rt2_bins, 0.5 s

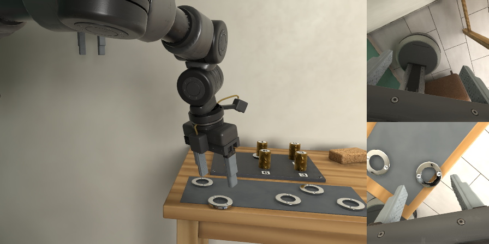R 421 -574 69, 27 -1 -96, -5 -100 0, 72. L 457 -15 330, 0 0 -100, 0 -100 0, 110. Camera -87 -970 319, 70 69 -21, 70 -71 1

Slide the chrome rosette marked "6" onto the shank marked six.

0 136 127 108 128 128 128 89 128 128 128 128 128 128 0
